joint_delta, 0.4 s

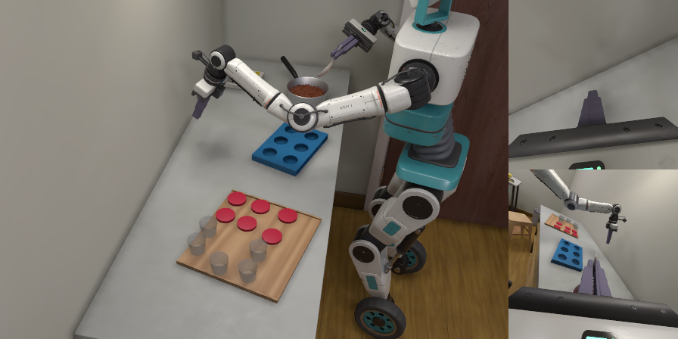R joints -3 38 14 130 -78 69 113, 392 -139 224, 35 91 -24, 89 -24 40, 3. L joints 67 27 -29 59 -140 91 5, 699 341 151, 42 -2 -91, -5 -100 0, 0. Torso joints 360. Base. Camera -107 1562 1091, 34 -70 -63, -90 -44 1

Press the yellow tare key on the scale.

R497500504500502501498497 L502497498497498500502500 B500500542
